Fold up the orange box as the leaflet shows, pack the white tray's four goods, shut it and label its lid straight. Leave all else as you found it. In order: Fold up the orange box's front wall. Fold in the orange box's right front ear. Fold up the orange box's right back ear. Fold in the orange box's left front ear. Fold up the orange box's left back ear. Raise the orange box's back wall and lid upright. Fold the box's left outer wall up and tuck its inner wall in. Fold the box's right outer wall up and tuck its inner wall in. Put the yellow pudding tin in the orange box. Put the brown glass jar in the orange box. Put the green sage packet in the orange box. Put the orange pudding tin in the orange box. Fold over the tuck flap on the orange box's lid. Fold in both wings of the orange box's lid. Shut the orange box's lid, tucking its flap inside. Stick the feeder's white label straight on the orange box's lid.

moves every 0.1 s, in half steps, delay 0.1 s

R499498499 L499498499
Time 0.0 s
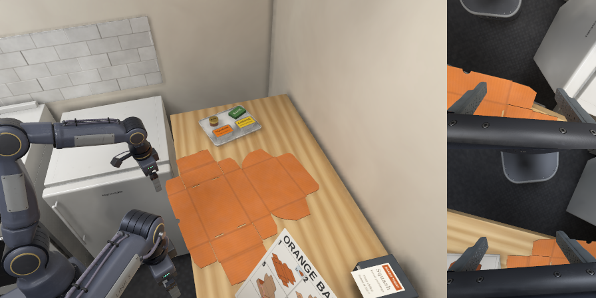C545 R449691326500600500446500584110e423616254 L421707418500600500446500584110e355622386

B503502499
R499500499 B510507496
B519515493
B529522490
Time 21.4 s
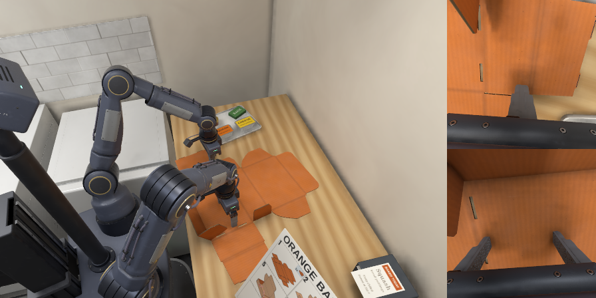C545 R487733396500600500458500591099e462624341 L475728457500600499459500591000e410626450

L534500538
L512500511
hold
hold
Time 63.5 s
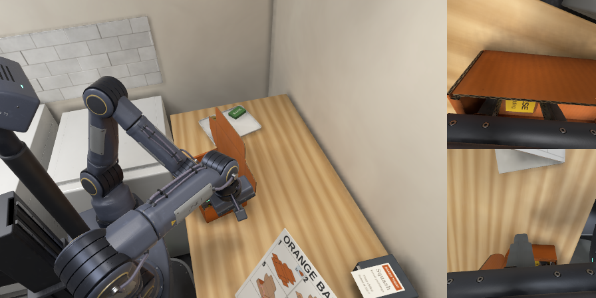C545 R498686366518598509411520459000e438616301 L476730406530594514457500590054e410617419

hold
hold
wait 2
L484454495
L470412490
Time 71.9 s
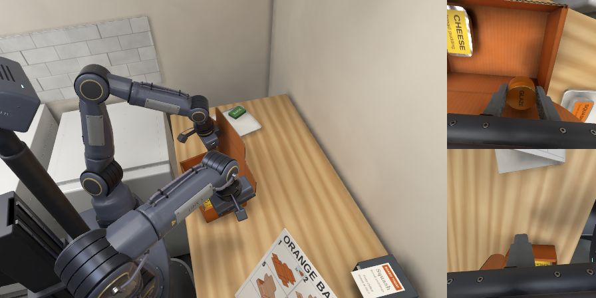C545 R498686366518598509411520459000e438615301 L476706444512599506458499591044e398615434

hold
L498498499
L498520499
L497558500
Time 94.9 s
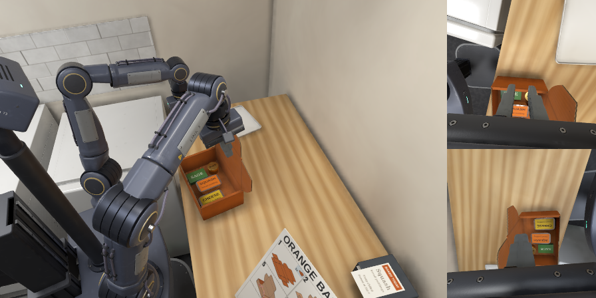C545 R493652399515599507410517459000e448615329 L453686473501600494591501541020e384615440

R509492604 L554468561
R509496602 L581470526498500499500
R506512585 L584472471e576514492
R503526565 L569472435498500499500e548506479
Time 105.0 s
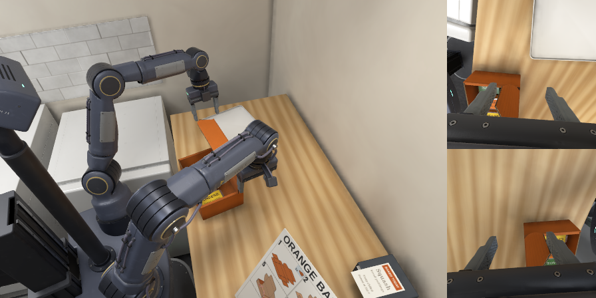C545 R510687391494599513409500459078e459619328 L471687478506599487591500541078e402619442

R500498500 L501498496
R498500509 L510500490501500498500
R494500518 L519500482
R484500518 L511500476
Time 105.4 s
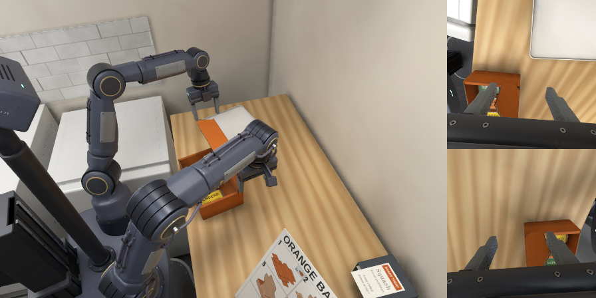C545 R510687393494599513409500460078e459620329 L472687477506599487591500540078e404619442

R474500515501498498500 L498498469500502500500
R463498522502488497500 L493498457500514497500e484490485
R460498530502478497500 L493498450501524496500
R466500529502476497500 L497498455502526497500
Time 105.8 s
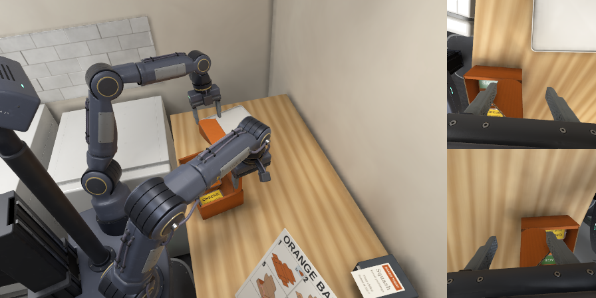C545 R504687397495599513411501454078e457619330 L473687469506599487594499534078e400617439

R475500524502478497500 L501498466502522497500
R479498522501478498500 L502498467500520497500
R479498522500478497500 L501498468500520497500
R479498522502480494500 L503498470501520496500
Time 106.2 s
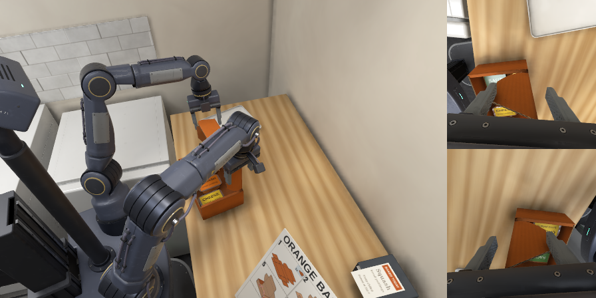C545 R499687403494599513421503439078e457619332 L473687462506599487598496517078e398617438

R479498522504480495500 L503498470502520494500
R480498523504480495500 L504498468503520492500
R483500522503482492500 L504500471502520494500
R489500514502488497500 L503500480
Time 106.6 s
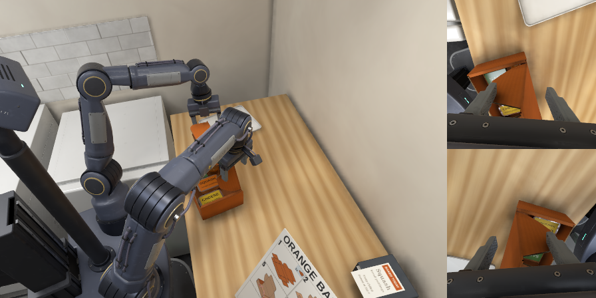C545 R495687407496599513430507429078e457619333 L474687457508599488600492503078e396616438

L500498493501502498500
L500498497
R498500499501502498500
hold
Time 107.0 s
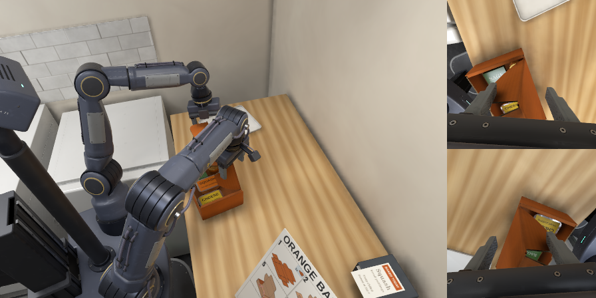C545 R494687409497599514434508425078e457619333 L475687454509599489600491498078e395616438

hold
R489504492503500492488 L486504495502500491489
R478508486508500483500 L476508492505500484500
R472508484510502480500 L470508490508500479500
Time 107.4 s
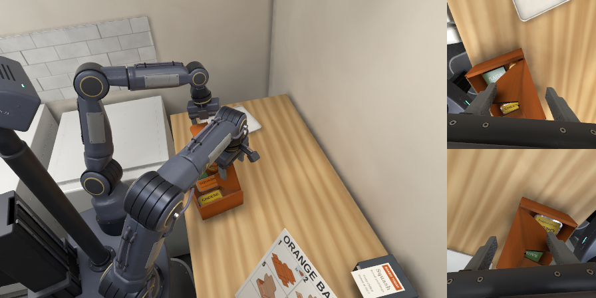C545 R494688409500599515434511425078e456618332 L474688454511599489599489498078e393616438

R476508485510502480500 L474508491510500480500
R480512487509500482500 L479512492509500482500
R483512490509500482500 L483514492507500480500
R482514491507500480500 L483514492507500480500
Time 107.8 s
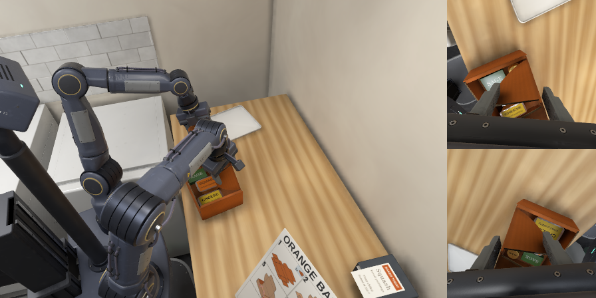C545 R488690406514597522437526427067e449615323 L468690452526597496597474496067e379615439

R480514493507500480500 L482512491509500482500
R482518494509500482500 L483516492509500482500
R485522494509500482500 L486520492507500480500
R486524492509500482500 L486522492507500480500
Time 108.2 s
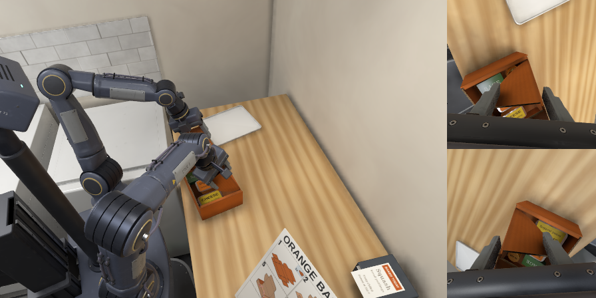C545 R485694404530591528442541429067e443614317 L465694451541591502591459494068e365617441

R486526492507500480500 L485524494509500482500
R486536492509502474500 L484536495511500476500
R483546492512502471500 L485544494512500471500
R485530496508498483500 L489530492506500482500
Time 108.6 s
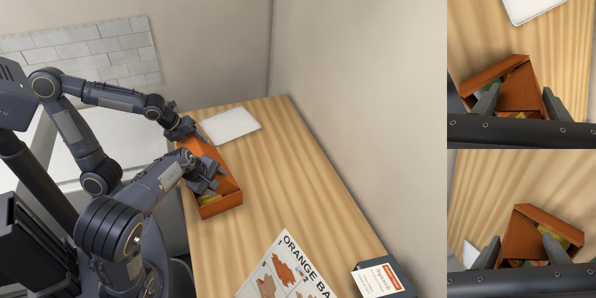C545 R482701403546582534450555433067e440613317 L462701450557582509582444490068e357619441

R494512498 L495512494502500494500
R500502500500500500500
hold
hold
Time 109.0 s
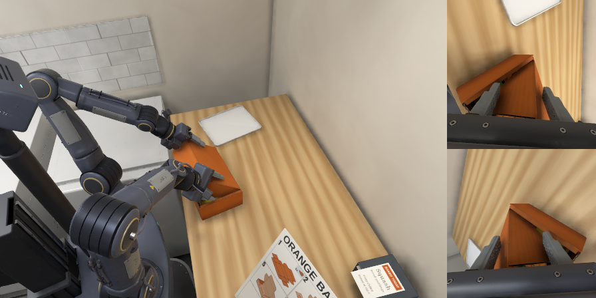C545 R481704402550579537454560434067e439613318 L461704449561578510579440489068e357619441

R498502496493492502500 L469466502
R499502492485482504500 L438434499
R496504489482478504500 L425430473498500503500
R496504489484480505500 L425450446496500509500e416556512
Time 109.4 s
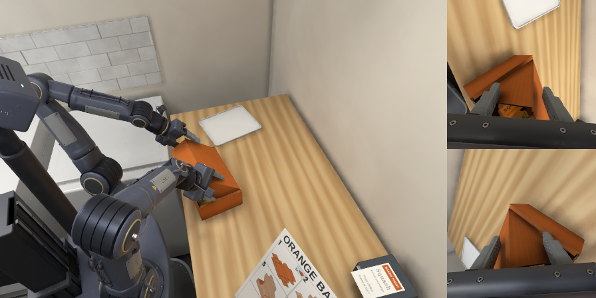C545 R481704402546582535459554427067e441613316 L452695449561579510579440489067e340627442

R497502490489488504500 L435488433495500514500
R499502494 L448524436495500514500
L466550449495500514500
L485562464495500514500
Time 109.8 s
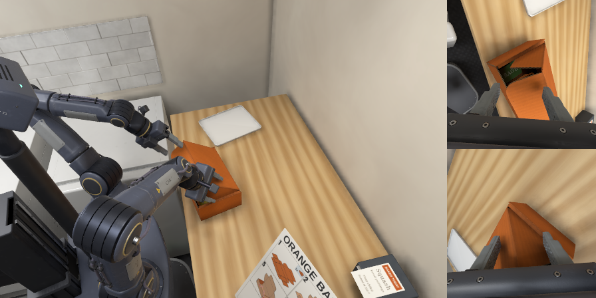C545 R480704401541585534463549421067e441614316 L441693438555583508584446491067e332633443

L513556490494500515500
R502502497497498500500 L528546506494500515500
R500504493490488503500 L518538506496500509500
R496506489484476508500 L500536497
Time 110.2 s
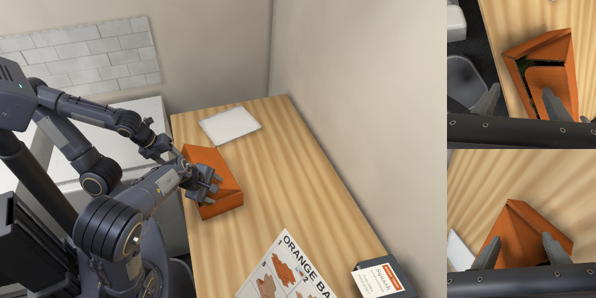C545 R480705401541585533464548420066e441614316 L442705434546589504589455493067e343626442

R493508490482472511500 L488536493
R493512490482472511500 L488534493
R496510492487482508500 L491522496
R498504496
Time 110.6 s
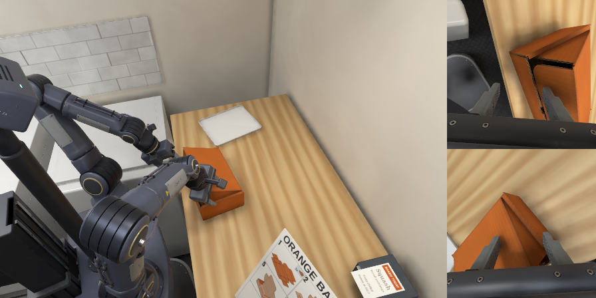C545 R479707399528592528478534409067e445614316 L440713433545589504589455493067e346623441

hold
hold
R495504496494504505500 L485456516500500500467
R494508495487506510500 L470416533
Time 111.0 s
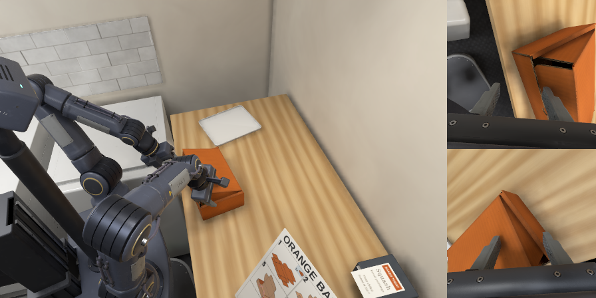C545 R479707398527592527479533408067e445614317 L440714433545589504589456493067e346623441

R489510494484508511500 L468400539
R491510496483508512500 L483404542501498498500
R491514496476506515500 L519416547506490489500
R491518496472504517500 L554436551510482477500
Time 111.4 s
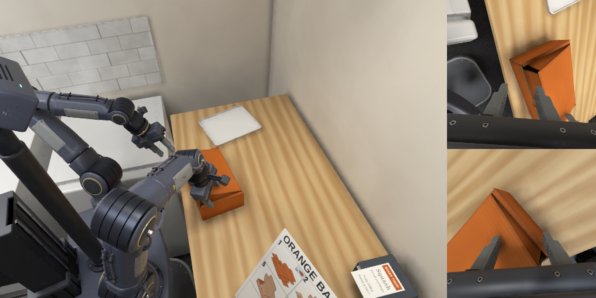C545 R477709398520597514471520406067e448615324 L435692443547588505588454495034e331633442

R492518497470504517500 L579446555512480471500
R495516496470502517500 L589450555511482468500
R497516498480502510500 L594450551510484467500
R500516497 L598448549510486467500
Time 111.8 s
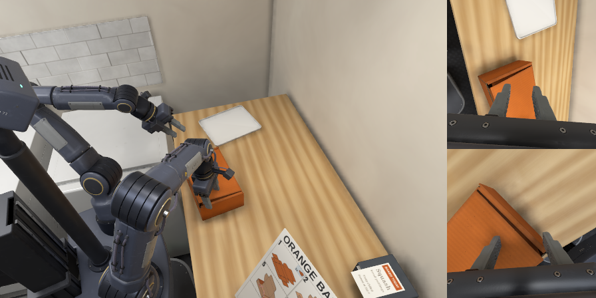C545 R476712397508599493468496405066e453618335 L453681455563576519577436502034e340626440

R500510497500500500500 L597450543508492466500
R500500497 L601450539508496463500
R494478498507508498500 L602452534508498463500
R486452495514518495460 L604454525506504465500
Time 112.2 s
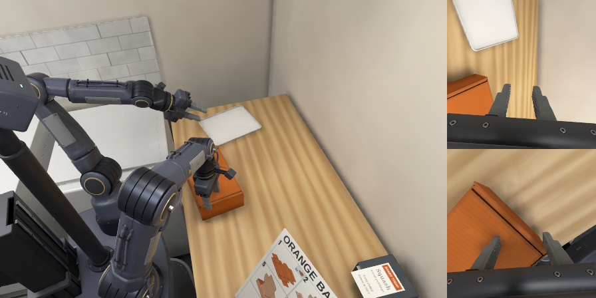C545 R476713397507599492468495405066e453618335 L472671464576559526561421502034e351621440

R466434479515526496460 L608458516505510464500
R446430465514530498460 L608464509502514464500
R436432459514532498500 L604478498497522468500
R431434455511532498460 L597492488493528472500
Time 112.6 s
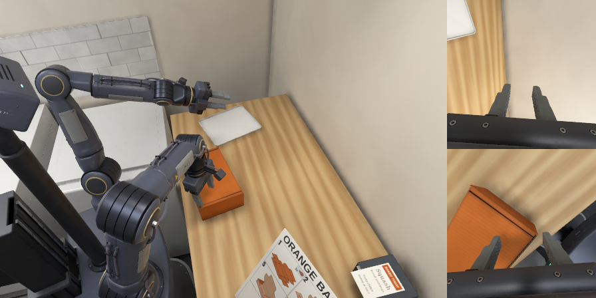C545 R469701394509600501452505413064e446614322 L495663468590537522539408497034e370616440

R432436454510530500460 L581508479491532478500
R437440457510528500465 L568520469488534483500
R460464473507518500500 L555528464486534489500
L545538464485534494500
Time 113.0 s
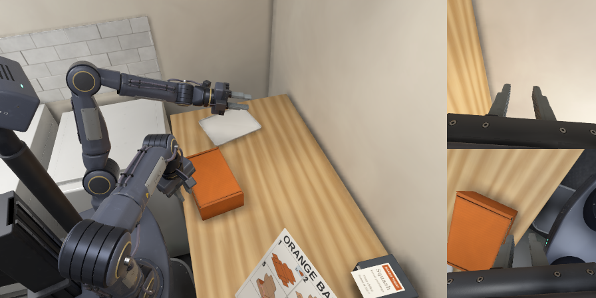C545 R455687384511599508433513427015e437615304 L514664464597522499522403497034e389618445

L535546464482536497500
L523548462483536500500
L510552460482534504500
R497498498 L502554461481532506500
